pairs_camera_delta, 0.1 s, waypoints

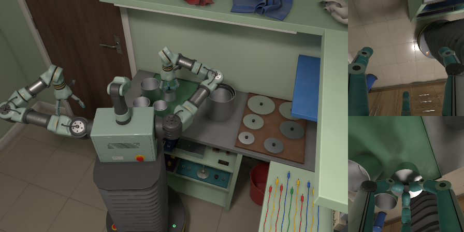R -30 -164 1715, 3 67 74, 17 72 -67, 13, tips 0 -14 131, 13 8 131, -12 7 131. L -594 -54 1625, 3 68 73, 100 -3 -2, 142, tips 0 82 147, 71 -41 147, -71 -41 147. Base. Camera 1351, -3 -68 -74

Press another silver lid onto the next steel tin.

R: position x=-1 y=-1 z=-1 rotation rx=+0.0 ry=-0.1 rz=+0.2 grip=-13 thumb thumb_x=+0 thumb_y=+12 thumb_z=-9 index index_x=-16 index_y=-9 index_z=-14 middle middle_x=+16 middle_y=-10 middle_z=-14 | L: position x=-1 y=+0 z=+1 rotation rx=+0.1 ry=-0.1 rz=+0.2 | base forward=+15 left=+43 turn_left=+0.0
